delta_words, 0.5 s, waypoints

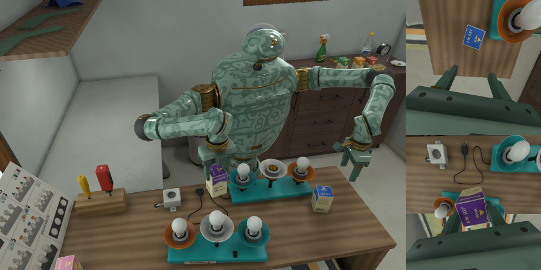R 25 670 654, -1 100 0, 93 1 37, 55. L 522 755 737, -1 100 -1, 2 1 100, 70. Base. Camera 949, -2 61 79, 100 3 0

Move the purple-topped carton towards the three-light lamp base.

R right 198 down 37 away 15 cw 13 close 2 L right 0 B500500500
